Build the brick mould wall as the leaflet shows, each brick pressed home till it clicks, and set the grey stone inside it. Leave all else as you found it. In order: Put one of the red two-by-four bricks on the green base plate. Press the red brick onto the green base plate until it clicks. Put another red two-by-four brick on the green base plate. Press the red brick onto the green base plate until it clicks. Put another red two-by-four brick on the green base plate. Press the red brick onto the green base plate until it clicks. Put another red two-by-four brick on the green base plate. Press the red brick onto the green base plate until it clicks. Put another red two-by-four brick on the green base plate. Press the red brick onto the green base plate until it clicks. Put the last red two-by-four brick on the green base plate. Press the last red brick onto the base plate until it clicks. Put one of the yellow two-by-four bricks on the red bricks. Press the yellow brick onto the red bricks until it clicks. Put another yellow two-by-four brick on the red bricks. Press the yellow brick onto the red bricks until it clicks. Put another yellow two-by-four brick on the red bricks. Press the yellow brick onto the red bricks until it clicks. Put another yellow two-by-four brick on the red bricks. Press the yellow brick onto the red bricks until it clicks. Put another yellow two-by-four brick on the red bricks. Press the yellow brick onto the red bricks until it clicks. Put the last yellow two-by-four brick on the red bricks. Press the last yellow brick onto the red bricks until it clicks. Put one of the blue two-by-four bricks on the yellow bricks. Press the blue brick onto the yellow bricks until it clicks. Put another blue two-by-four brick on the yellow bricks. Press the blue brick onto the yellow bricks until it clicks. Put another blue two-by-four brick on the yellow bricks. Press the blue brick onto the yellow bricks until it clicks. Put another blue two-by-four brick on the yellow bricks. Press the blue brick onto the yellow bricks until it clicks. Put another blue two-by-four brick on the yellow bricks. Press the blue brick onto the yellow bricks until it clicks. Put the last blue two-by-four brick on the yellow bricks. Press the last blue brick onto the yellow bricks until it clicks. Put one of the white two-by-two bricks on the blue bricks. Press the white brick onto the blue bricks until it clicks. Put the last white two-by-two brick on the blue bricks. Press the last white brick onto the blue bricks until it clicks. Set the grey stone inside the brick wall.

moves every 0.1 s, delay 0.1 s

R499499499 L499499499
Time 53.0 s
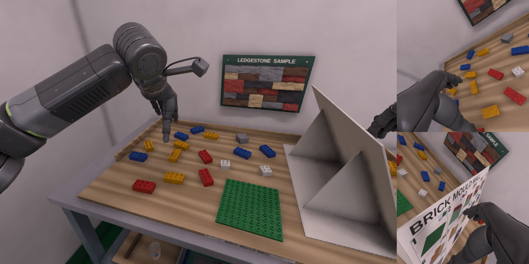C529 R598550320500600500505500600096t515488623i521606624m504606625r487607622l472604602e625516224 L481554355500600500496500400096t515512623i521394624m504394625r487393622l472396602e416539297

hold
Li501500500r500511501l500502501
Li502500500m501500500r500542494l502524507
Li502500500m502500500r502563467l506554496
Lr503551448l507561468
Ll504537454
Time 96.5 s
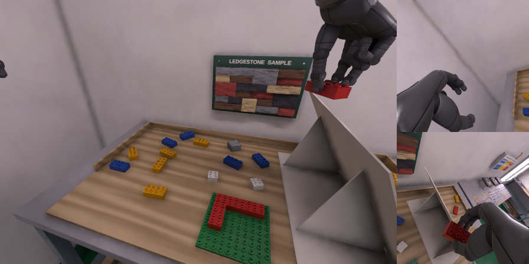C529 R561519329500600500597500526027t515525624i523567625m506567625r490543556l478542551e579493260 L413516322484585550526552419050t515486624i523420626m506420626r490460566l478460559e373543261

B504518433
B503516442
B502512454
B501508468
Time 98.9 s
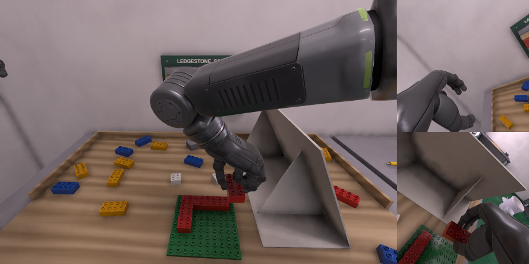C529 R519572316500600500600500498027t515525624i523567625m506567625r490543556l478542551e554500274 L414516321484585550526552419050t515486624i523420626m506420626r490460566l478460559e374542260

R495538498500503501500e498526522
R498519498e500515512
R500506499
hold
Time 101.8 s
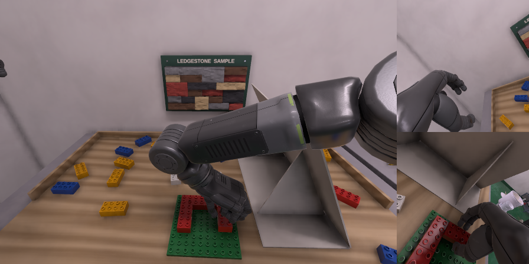C529 R516592317501600500600499494033t515522624i524570625m506570625r490543556l478542551e554515286 L414516321484585550526552419050t515486624i523420626m506420626r490460566l478460559e374542260

R485490500501499509500r500498506l501498505
R476499501500500507500r500499504l501499503
R479509501l501499506
R491515500r500498503
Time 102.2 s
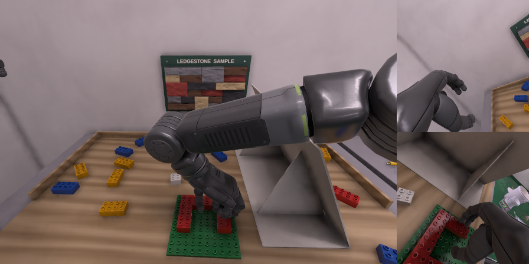C529 R509589318491600500599509495049t515515624i524579625m506579625r490541561l479540555e554514286 L414516321484585550526552419050t515486624i523420626m506420626r490460566l478460559e374542261

R500517499r500498503l500499504
R502518499m501500501r500499503l500500502
R501517499r500500502
R499515499i500503501
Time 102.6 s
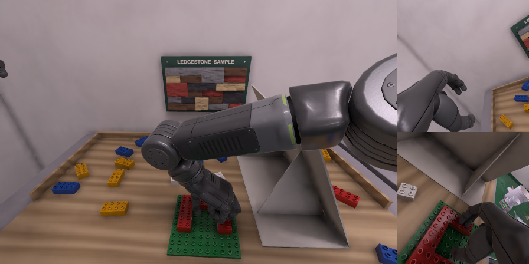C529 R509593319492600501600508494048t515514624i524576624m506578623r490539564l478539559e552517288 L414516322484585550526553419050t515486624i523420626m506420626r490460566l478460559e374543261

Ri500504501m501503503r500501501
Ri500505501m501503504r500501501
Rm501503504
R499505499i499506501m501504504
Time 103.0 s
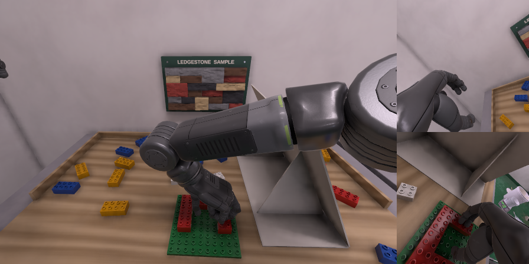C529 R509593319494600501600506494048t515514624i524577625m506578623r490540566l479539560e551517288 L414517322484585550526552419050t515486624i523420626m506420626r490460566l478460559e374543261

R499489499i499506502m501504505
R502475502500496504500i499505501m500504504
R506467505501490502500i500501500m500501501
R510463506500483501500i500497499m499498498
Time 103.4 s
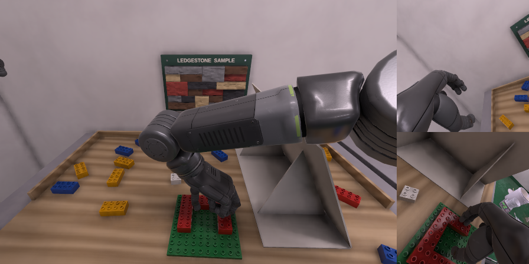C530 R508587318491600500600509498053t515514624i523583626m507582628r490540566l479539560e553515286 L414516321484585550526552419050t515486624i523420626m506420626r490460566l478460559e374542260

R512460508500477500500
R512457511500472499500
R511459512501470499500m500499499
R511461511501469499500
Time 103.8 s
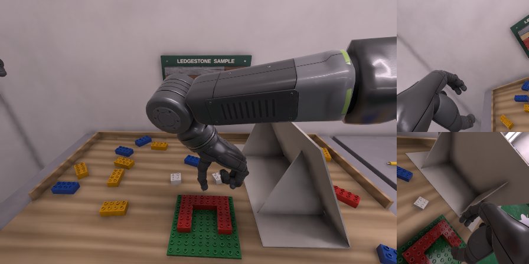C529 R513571323492600497595508531051t515514624i523580625m506580626r490540566l479539560e560509282 L414516321484585550526552419050t515486624i523420626m506420626r490460566l478460559e374542261

R511462509501469499500e522488487
R510463509501468499500e524490486
R510464509501468499500e525493488
R510466509501468499500e526497490
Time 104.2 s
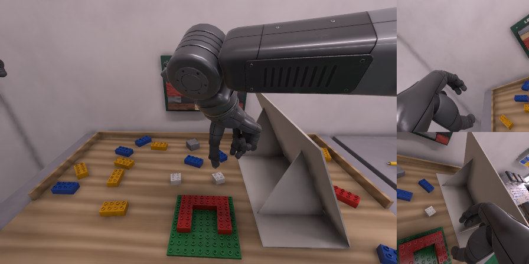C529 R516556327495600495572507569050t515514624i523580625m506579625r490540566l479539560e570504276 L414516321484585550526552419050t515486624i523420626m506420626r490460566l478460559e374542260

R510466509501468499500
R510466508502468499500
R510465508502468500500
R511465508502468500500
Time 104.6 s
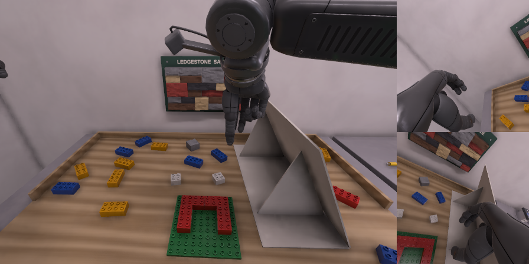C529 R520543331499600496536504593050t515514624i523580625m506579625r490540566l479539560e581504273 L413517322484585550526552419050t515486624i523420626m506420626r490460566l478460559e374543260

R511465509501468500500e518506496
R512467509501468500500
R515467510502468500500
R521471512502468500500
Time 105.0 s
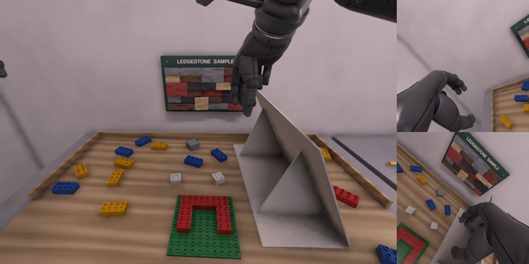C529 R524529335500600497492503600050t515514624i523580625m506579625r490540566l479539560e588506271 L413517322484585550526552419050t515486624i523420626m506420626r490460566l478460559e374543260

R528476515501468500500
R535487517501469500500
R540498517501469501500e515519506
R545508518502472501500
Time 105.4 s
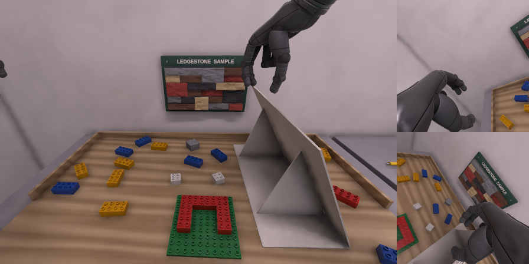C529 R536521341501600499450502587050t515514624i523580625m506579625r490540566l479539560e593512274 L413517322484585550526552419050t515486624i523420626m506420626r490460566l478460559e374543260

R549514519502477501500
R552520520501484500500
R557522522
R559523523
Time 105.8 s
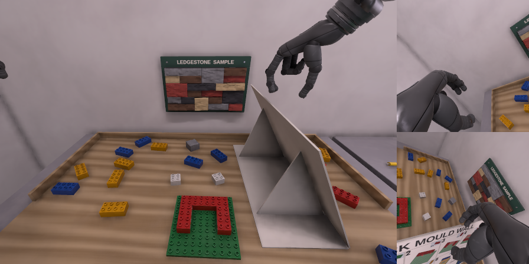C529 R555528350500600500428500569050t515514624i523580625m506579625r490540566l479539560e599521276 L413517322484585550526552419050t515486624i523420626m506420626r490460566l478460559e373543260

R560524522e505511502
R559526522
R556529521
R551537519
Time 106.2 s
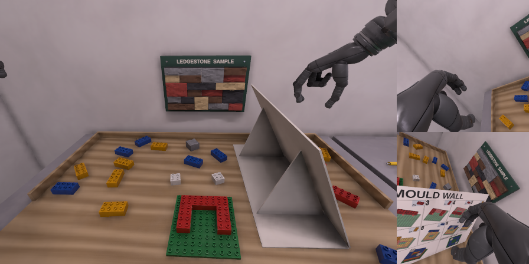C529 R579538359500600500427500569050t515514624i523580625m506579625r490540566l479539560e601527277 L413516321484585550526552419050t515486624i523420626m506420626r490460566l478460559e373543260

R546546516
R539553513
R533558510
R528560507
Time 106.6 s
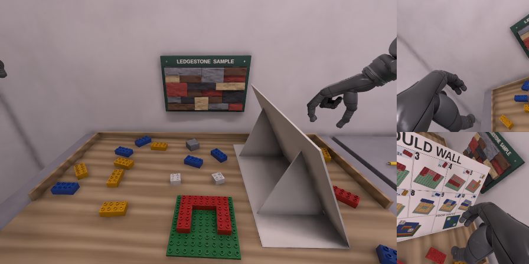C529 R597557365500600500427500569050t515514624i523580625m506579625r490540566l479539560e601535281 L413517321484585550526552419050t515486624i523420626m506420626r490460566l478460559e373543260

R526562506
R522556505
R515544504
R508527502
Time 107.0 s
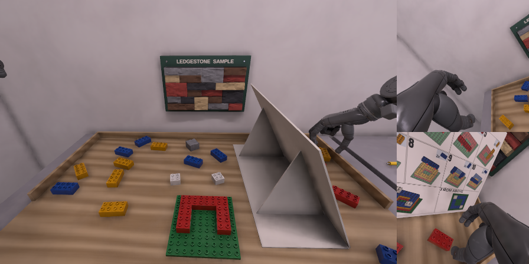C529 R607581368500600500427500569050t515514624i523580625m506579625r490540566l479539560e604547282 L413516321484585550526552419050t515486624i523420626m506420626r490460566l478460559e373543260

R503511500
hold
hold
hold
hold
